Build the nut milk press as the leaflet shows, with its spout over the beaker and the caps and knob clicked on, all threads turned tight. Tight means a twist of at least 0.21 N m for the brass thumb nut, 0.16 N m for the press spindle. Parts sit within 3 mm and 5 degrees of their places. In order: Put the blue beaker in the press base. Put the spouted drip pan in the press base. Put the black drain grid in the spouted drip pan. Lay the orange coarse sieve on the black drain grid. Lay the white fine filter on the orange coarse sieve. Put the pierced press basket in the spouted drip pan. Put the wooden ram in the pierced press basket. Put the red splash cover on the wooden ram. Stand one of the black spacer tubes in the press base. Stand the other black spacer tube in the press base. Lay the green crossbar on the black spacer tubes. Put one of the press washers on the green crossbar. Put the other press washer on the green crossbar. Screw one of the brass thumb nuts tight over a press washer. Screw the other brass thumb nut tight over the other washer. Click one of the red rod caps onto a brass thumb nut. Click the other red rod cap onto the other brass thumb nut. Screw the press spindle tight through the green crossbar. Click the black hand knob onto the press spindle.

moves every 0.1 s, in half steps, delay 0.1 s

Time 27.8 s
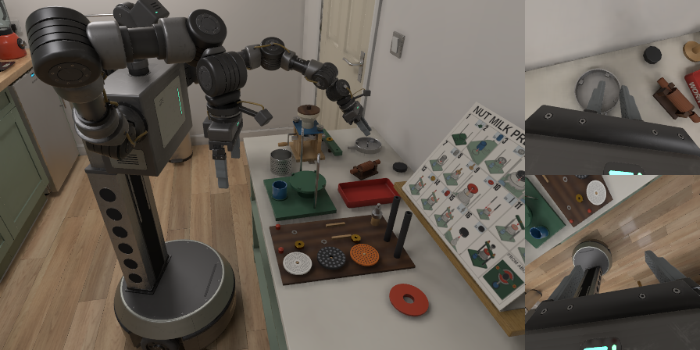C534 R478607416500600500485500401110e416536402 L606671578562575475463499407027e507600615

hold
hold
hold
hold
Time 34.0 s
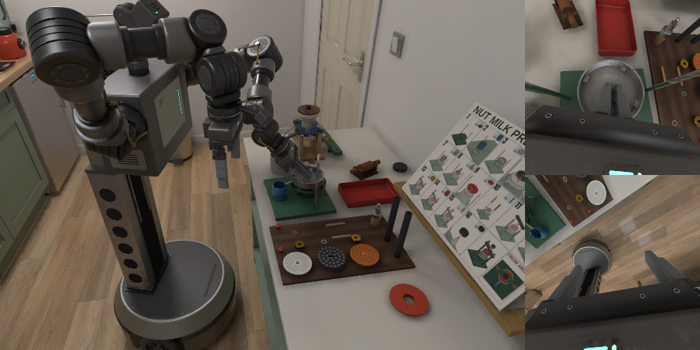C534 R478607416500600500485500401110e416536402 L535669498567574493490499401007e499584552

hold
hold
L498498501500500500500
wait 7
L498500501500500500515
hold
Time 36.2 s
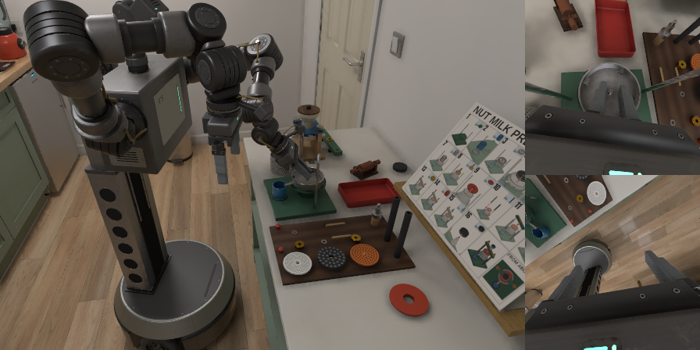C534 R478602416500600500485500401110e416531402 L535665498567574493490500401022e499579551

R498448501e500450504 L498446501e499448503
R500458500e499456498 L498458501e499456498
R502474499e502468495 L500474500e501470497
hold
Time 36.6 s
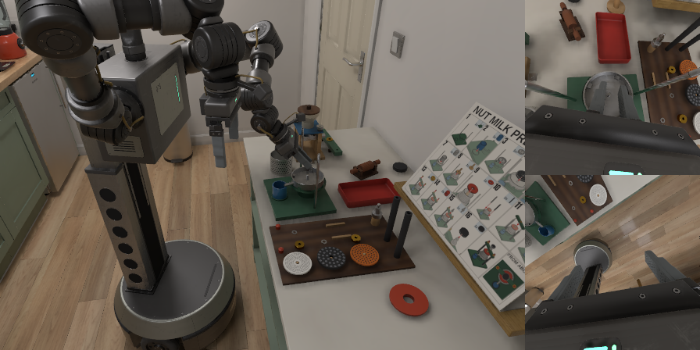C534 R478594416500600500485500401110e416524403 L535656498567574493490500401022e499571552

hold
hold
hold
hold
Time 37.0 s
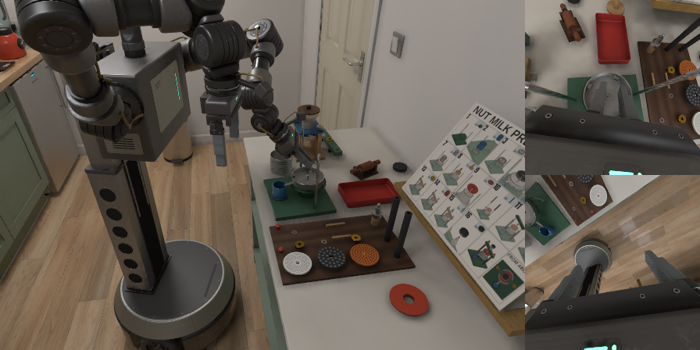C534 R479594416500600500485500401110e416522402 L535656498567574493490500401022e499570551

R498498501 B500500499
L500500500 B500500495
B500500486
B500500475
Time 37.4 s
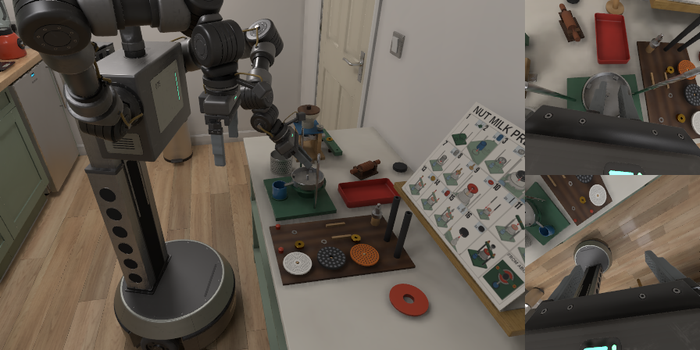C534 R478594415500600500484500401110e416522402 L535656497567574492489500401022e499570551

R496500497 B500500465
L498498496 B500500456
R496500497 B500500448
L498500496 B500500441
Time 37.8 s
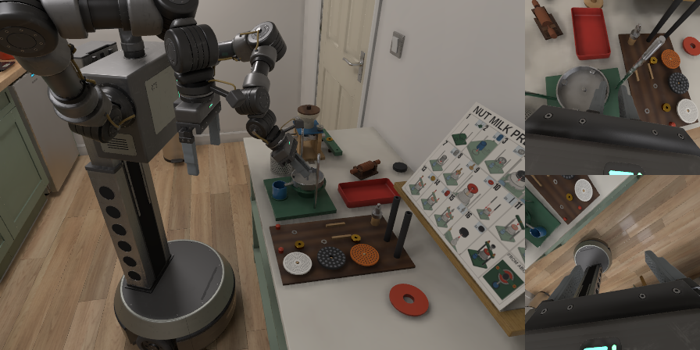C534 R465594406500600500474500403110e404522400 L531656481566574485478500402022e501570541

B500500434
B500500428
R497500499 B500500422
L497498499 B500500419
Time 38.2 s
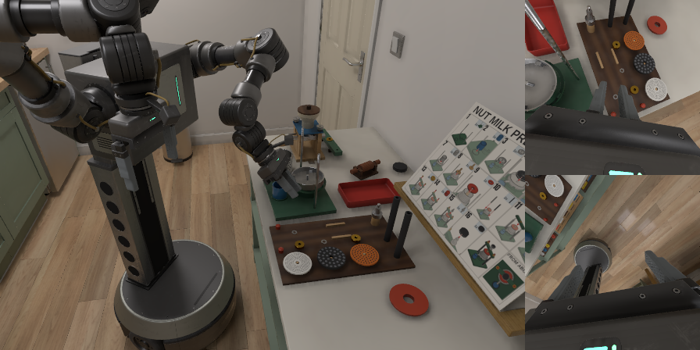C534 R436594392500600500453500411110e373522400 L517656451561574471457500409022e501570513

B500500415
R498498501 B500500415
B500500415
B500500414
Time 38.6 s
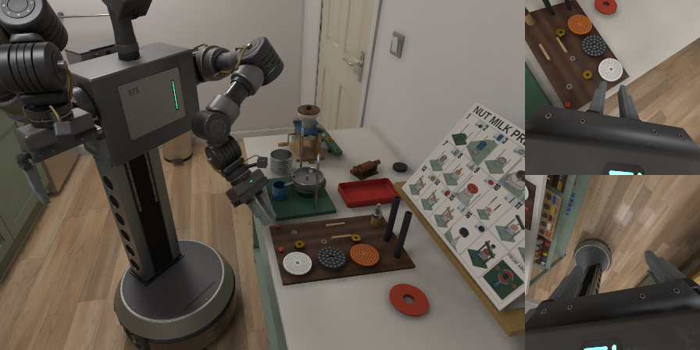C534 R406594385500600500436500423110e350522405 L498656425553574459439500421022e496570493

B500500417
B500500419
B500500425
B500500430
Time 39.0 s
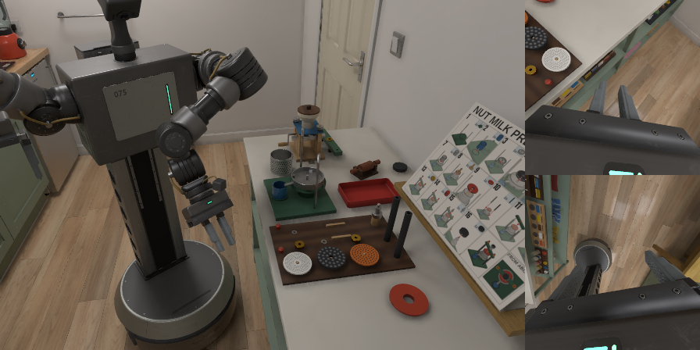C534 R372594385500600500420500441110e322522418 L471656403542574448422500437022e485570468

B500500436
B500500443
R503500501 B500500452
L503500501 B500500461
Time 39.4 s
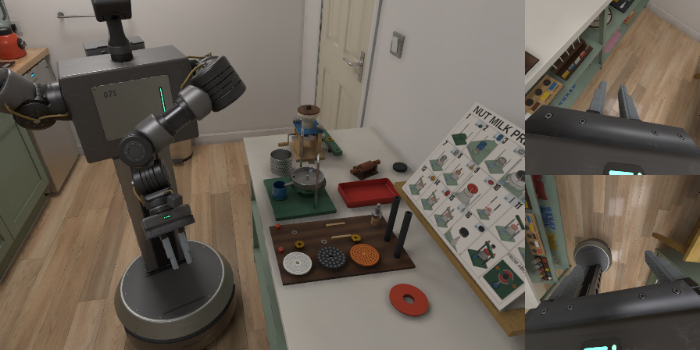C534 R347594390500600500410500456110e303522432 L447656390532574441412500452022e472570451

B500500469
R504498500 L505500502 B500500479
B500500489
B504500497
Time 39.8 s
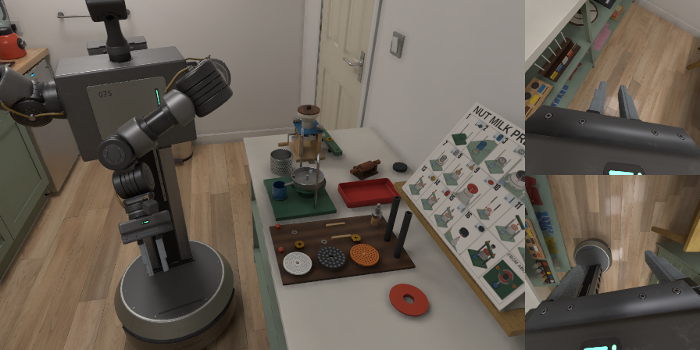C534 R337594394500600500407500463110e294522440 L437656386528574439409500459022e465570444

R504500500 B513500500
B527500501
B540500500
B551500501
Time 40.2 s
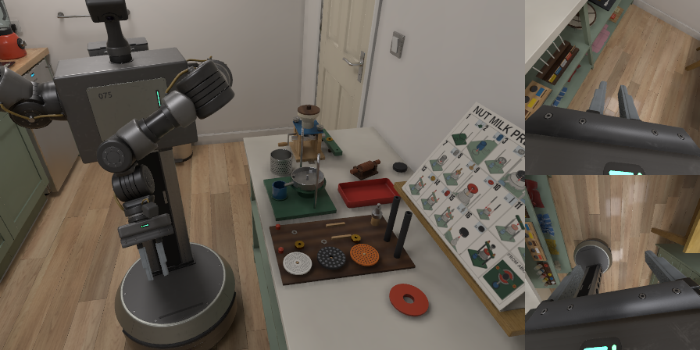C534 R340593386500600500407500463110e298522432 L440655378527574438409500459022e468570435

B559500500
B564500500
B566500500
B565500500
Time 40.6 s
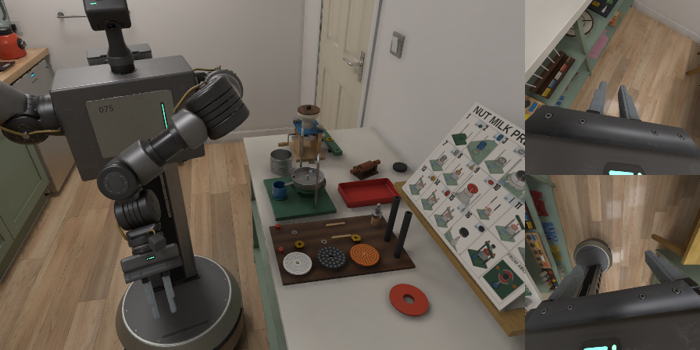C534 R350594361500600500407500463110e307522408 L449656353527574439409500459022e477570411

B560500500
B552500500
B543500500
B530500500
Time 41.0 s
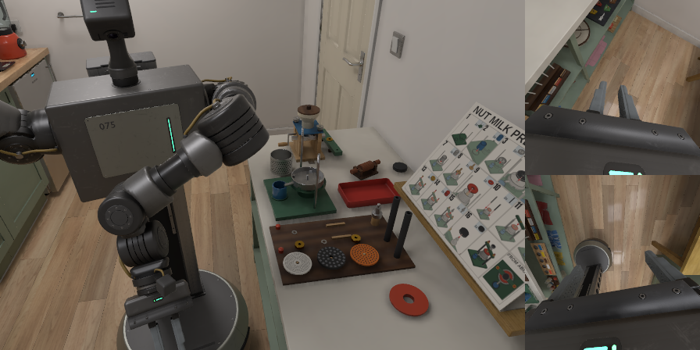C534 R357594341500600500407500463110e314522391 L457656334527574439409500459022e484570394

R497496508 B516500500
B504500503
L499494507 B499500511
B499500523
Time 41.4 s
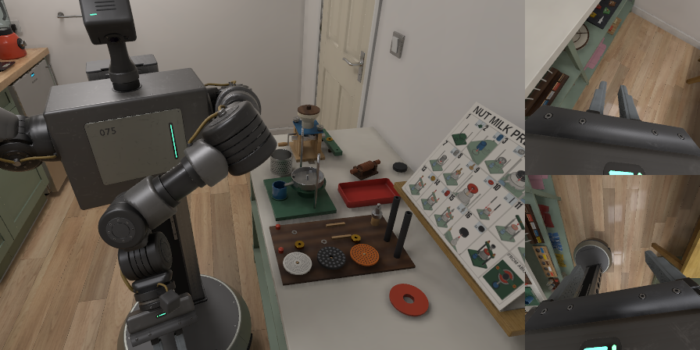C534 R360594336500600500407500462110e317522383 L460656329528574439409500458022e488570388

R504500500 B500500536
L507504497 B500500547
B500500556
R503498501 L504500503 B500500563
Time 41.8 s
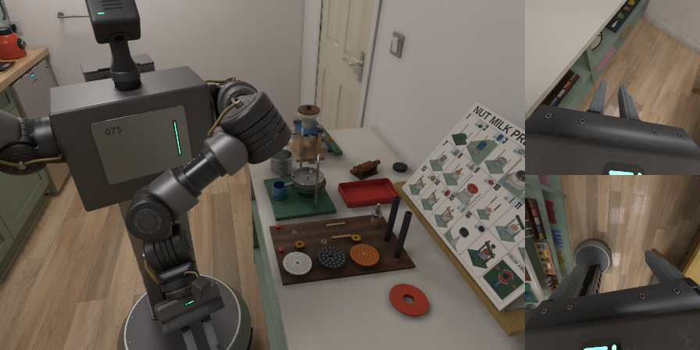C534 R378594331500600500413500451110e329522372 L478656337535574443415500447022e498570398

B500500571
R501498502 B500500578
R504500500 L503502501 B500500580
B500500583
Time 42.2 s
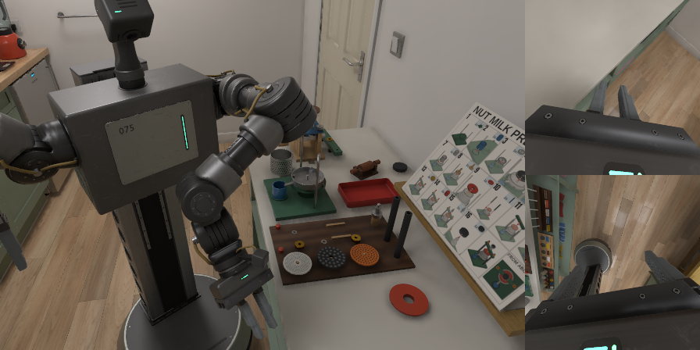C534 R404594327500600500423500436110e346522360 L501656352545574450426500432022e508570412

B500500583
B500500583
B500500578
L500498500 B500500573
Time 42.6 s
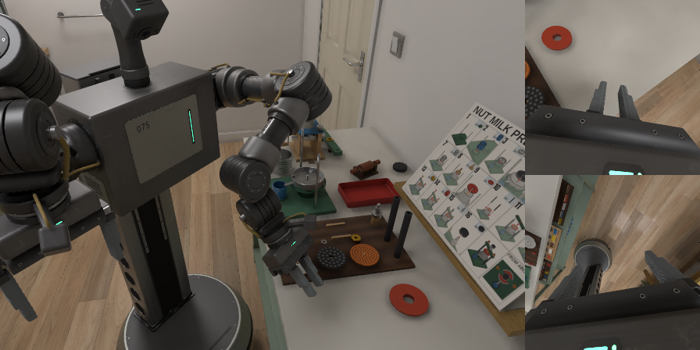C534 R439594330500600500441500420110e374522348 L527656377556574462444500417022e519570437

B500500567
B500500559
B500500550
L497498499 B500500540
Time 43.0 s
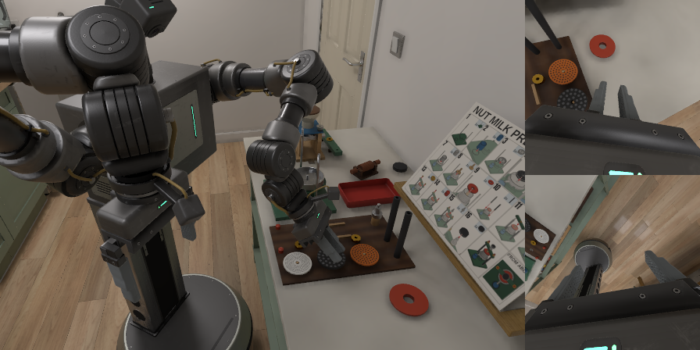C534 R464594338500600500456500410110e398522343 L543656400562574473461500408022e524570459

R496500500 B500500529
R496500497 B500500517
R494500496 L498500496
hold
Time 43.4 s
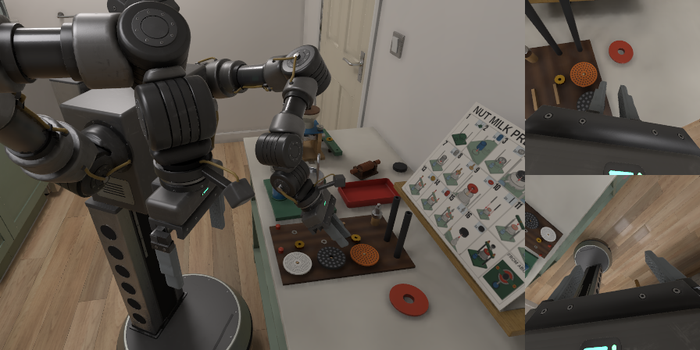C534 R474594342500600500463500407110e410522343 L547656410563574478467500405022e524570469

R497500499
hold
hold
L499508507503498510500
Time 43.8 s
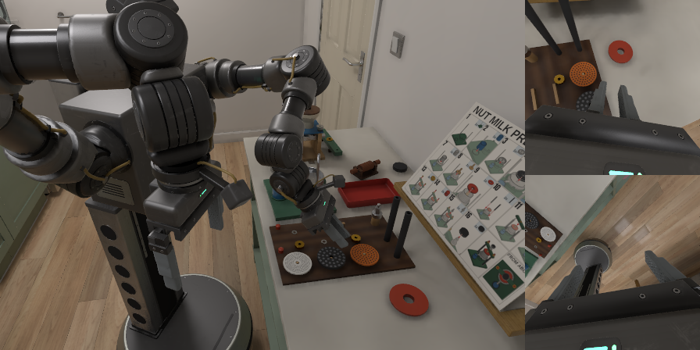C534 R473594341500600500463500407110e409522342 L547656409564574478467500405022e524570469

L497518512507494519503
L495528518509490529500
L493534523511488537521
L493536526511488541500
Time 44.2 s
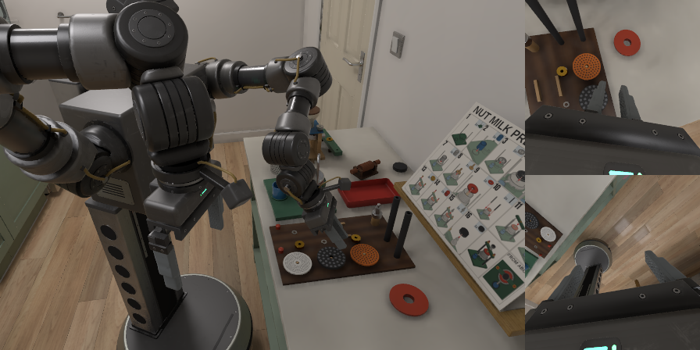C534 R473594341500600500463500407110e409522342 L546660411554583484472500404032e526571471

L493536526511488541523
L492536524511488541500
L490534525509488542525
L490532525509488542500
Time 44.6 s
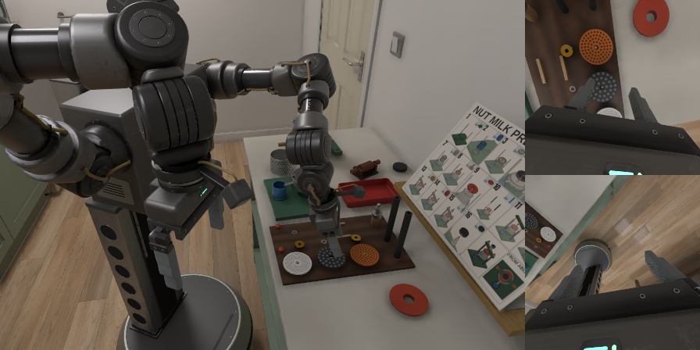C534 R473594341500600500463500407110e409522342 L544668417526597495481500402076e531578476

L491532522507488541518e511524508
L493526517506490535500e506520504
L495518513503492525500e504512503
L495510509503496514500
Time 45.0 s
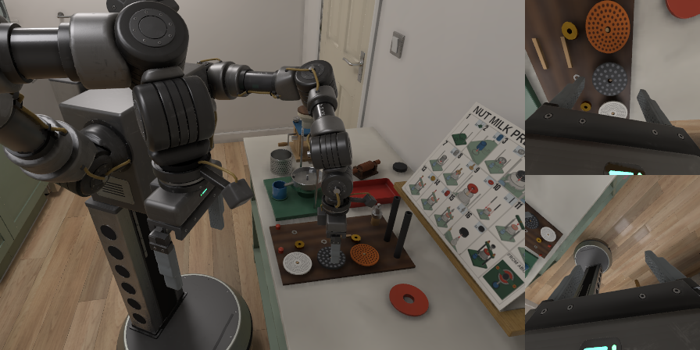C534 R473594342500600500463500407110e409522342 L543672420504600499487500401094e533581477

hold
hold
L500500500
hold
L500514500
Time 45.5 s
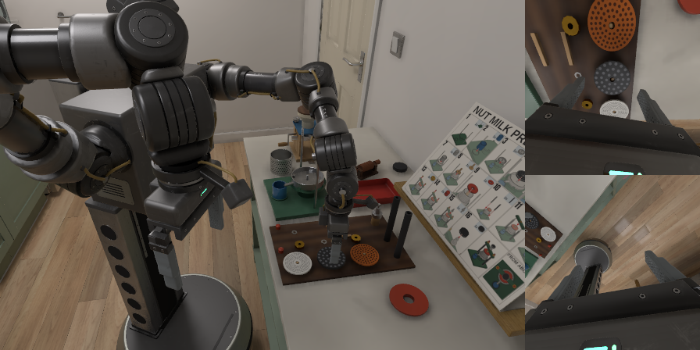C534 R473594341500600500463500407110e409522342 L543673421500600500488500401094e533582477

L498536501
L498552501
L501552502
L500538500
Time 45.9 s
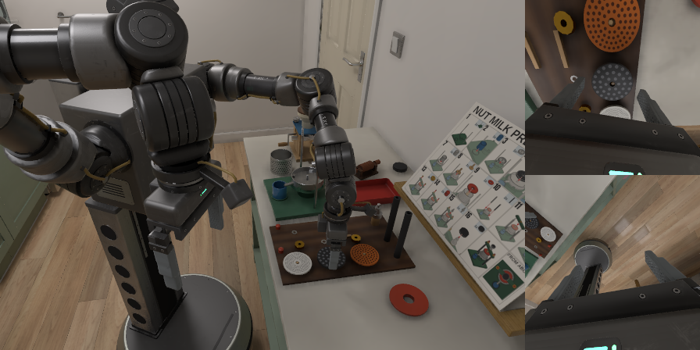C534 R473594341500600500463500407110e409522342 L542680421500600500488500401094e533586477

L498522501
L500508500
hold
hold
